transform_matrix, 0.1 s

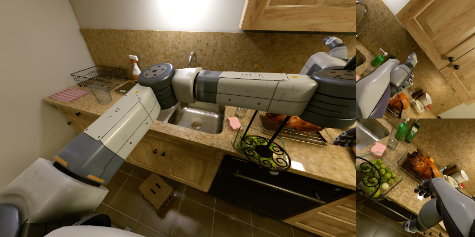R 490 -377 227, 0 0 -100, 100 -1 0, 74, tips 15 2 125, 21 91 126, 4 91 126, -12 92 122, -28 93 108. L 550 -256 450, 50 -87 0, -87 -50 0, 0, tips 54 -100 78, 23 -43 58, 4 -43 54, -12 -42 47, -29 -44 54. Base. Head 20 40. Camera 131 28 529, 72 26 -64, 34 -94 0
right matrix: 0.006 1.000 -0.003 0.490 1.000 -0.006 -0.001 -0.377 -0.001 -0.003 -1.000 0.227; gripper: 0.074; thumb: 0.015 0.002 0.125; index: 0.021 0.091 0.126; middle: 0.004 0.091 0.126; ring: -0.012 0.092 0.122; little: -0.028 0.093 0.108
left matrix: -0.001 -0.866 0.500 0.550 0.002 -0.500 -0.866 -0.256 1.000 0.000 0.002 0.450; gripper: 0.000; thumb: 0.054 -0.100 0.078; index: 0.023 -0.043 0.058; middle: 0.004 -0.043 0.054; ring: -0.012 -0.042 0.047; little: -0.029 -0.044 0.054
base: 0.000 0.000 0.000
head: 0.350 0.698

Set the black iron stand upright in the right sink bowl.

right matrix: 0.006 1.000 -0.003 0.489 1.000 -0.006 -0.002 -0.376 -0.002 -0.003 -1.000 0.227; gripper: 0.075; little: -0.027 0.093 0.107
left matrix: 0.003 -0.864 0.504 0.553 -0.007 -0.504 -0.864 -0.252 1.000 -0.001 -0.008 0.451; index: 0.023 -0.045 0.057; middle: 0.005 -0.045 0.053; ring: -0.013 -0.043 0.046; little: -0.029 -0.044 0.053
